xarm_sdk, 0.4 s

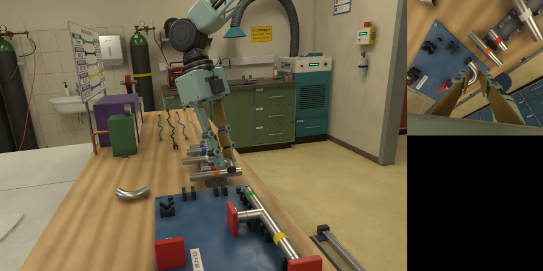R 732 -269 112, -19 25 -95, -80 -60 0, 30. Base. Camera 879 448 394, -13 -95 -29, -99 15 -6
arm.set_servo_cartesian([732.4, -268.6, 112.1, -179.9, 18.1, -52.8])
arm.set_gripper_position(146)
base.move(0.0, 0.0, 0.0)

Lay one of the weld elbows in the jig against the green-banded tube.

arm.set_servo_cartesian([706.8, -244.7, 100.6, -180.2, 20.5, -44.7])
arm.set_gripper_position(2)
base.move(0.0, 0.2, 0.0)
